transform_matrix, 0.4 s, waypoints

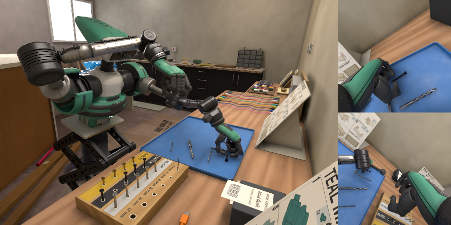R 545 -120 244, 10 -9 -99, 99 -1 10, 14, tips 17 26 106, 17 68 108, 6 43 74, -10 40 66, -21 39 59. L 720 15 3, 1 -6 -100, -99 -15 0, 7, tips 17 -32 106, 18 -63 108, 6 -43 74, -10 -40 66, -22 -39 60. Base. Camera 862 -737 426, -46 83 -32, 87 49 4
right matrix: 0.016 0.995 0.099 0.545 0.996 -0.007 -0.087 -0.120 -0.086 0.100 -0.991 0.244; gripper: 0.014; thumb: 0.017 0.026 0.106; index: 0.017 0.068 0.108; middle: 0.006 0.043 0.074; ring: -0.010 0.040 0.066; little: -0.021 0.039 0.059
left matrix: 0.148 -0.989 0.005 0.720 -0.987 -0.148 -0.063 0.015 0.063 0.004 -0.998 0.003; gripper: 0.007; thumb: 0.017 -0.032 0.106; index: 0.018 -0.063 0.108; middle: 0.006 -0.043 0.074; ring: -0.010 -0.040 0.066; little: -0.022 -0.039 0.060
base: 0.000 0.000 0.000

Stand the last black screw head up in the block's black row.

right gripper: 0.015; middle: 0.006 0.044 0.074
left matrix: 0.149 -0.989 0.006 0.720 -0.987 -0.149 -0.063 0.014 0.063 0.003 -0.998 -0.006; thumb: 0.017 -0.031 0.107; index: 0.018 -0.063 0.107; middle: 0.006 -0.044 0.073; little: -0.021 -0.039 0.060
